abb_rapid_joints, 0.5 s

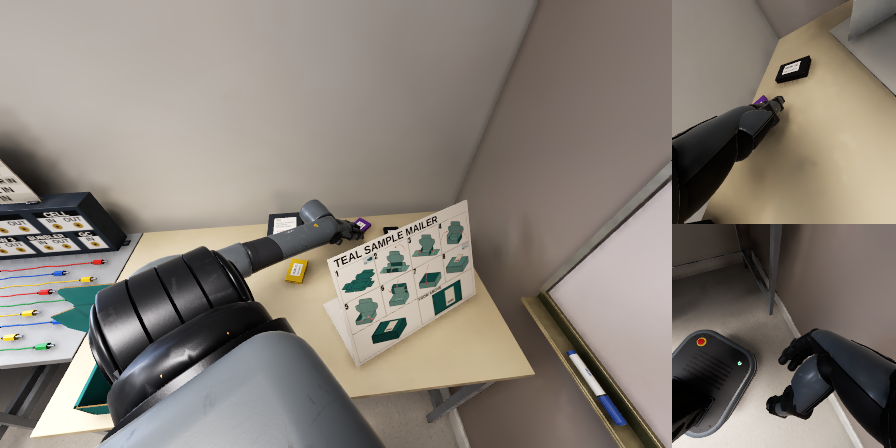R joints -35 25 -14 102 28 -56 8, 195 -286 726, -52 22 -83, 85 3 -53, 52, tips 17 12 124, 27 80 125, 6 81 125, -16 81 121. L joints -6 48 -8 88 42 -45 11, 492 503 872, -8 -1 -100, -99 -11 8, 29, tips 58 -103 74, 33 -143 97, 6 -154 99, -22 -144 97. Torso joints 819. Base. Head 50 45. Camera 102 62 1576, 45 54 -71, 77 -64 0
T_ROB_R: MoveAbsJ [-35.2,24.5,-14.4,101.9,28.2,-55.7,8.4], vmax, fine, tool0;
T_ROB_R: g_MoveTo 51.7;
T_ROB_R: Set_thumb [16.6,12.5,123.6];
T_ROB_R: Set_index [26.6,80.4,125.0];
T_ROB_R: Set_middle [5.6,80.9,124.5];
T_ROB_R: Set_ring [-15.6,80.9,120.9];
T_ROB_L: MoveAbsJ [-5.9,48.3,-7.9,87.6,41.8,-45.1,11.1], vmax, fine, tool0;
T_ROB_L: g_MoveTo 29.2;
T_ROB_L: Set_thumb [57.6,-102.9,74.1];
T_ROB_L: Set_index [33.3,-143.0,96.7];
T_ROB_L: Set_middle [5.6,-154.3,99.3];
T_ROB_L: Set_ring [-21.9,-144.1,96.9];
Set_torso [818.8];
Set_base [0.0,0.0,0.0];
Set_head [50.0,45.1];

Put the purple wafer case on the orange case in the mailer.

T_ROB_R: MoveAbsJ [-35.2,24.5,-14.5,102.0,28.2,-55.7,8.5], vmax, fine, tool0;
T_ROB_R: g_MoveTo 52.0;
T_ROB_R: Set_thumb [16.6,12.6,123.6];
T_ROB_R: Set_index [26.4,80.1,125.0];
T_ROB_R: Set_middle [5.6,80.5,124.5];
T_ROB_R: Set_ring [-15.4,80.5,120.9];
T_ROB_L: MoveAbsJ [-13.4,47.8,-6.2,95.1,38.6,-45.3,14.1], vmax, fine, tool0;
T_ROB_L: g_MoveTo 26.7;
T_ROB_L: Set_index [33.7,-143.1,96.8];
T_ROB_L: Set_middle [5.6,-149.8,105.0];
T_ROB_L: Set_ring [-21.9,-144.2,96.8];
